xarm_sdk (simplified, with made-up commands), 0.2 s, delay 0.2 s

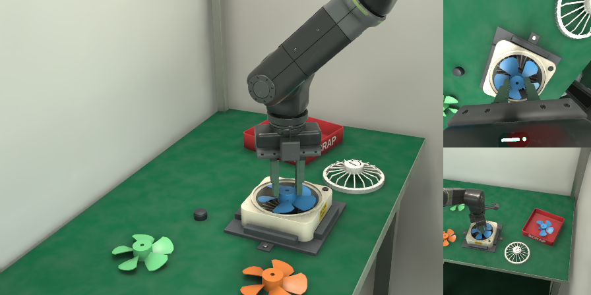R 529 -78 67, 0 0 -100, -87 -50 0, 31. Camera 189 752 584, 45 -78 -43, -88 -47 -5
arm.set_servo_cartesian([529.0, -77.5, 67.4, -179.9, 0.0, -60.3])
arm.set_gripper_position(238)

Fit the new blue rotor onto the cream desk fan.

arm.set_servo_cartesian([528.6, -77.8, 57.5, -180.0, 0.1, -69.3])
arm.set_gripper_position(163)
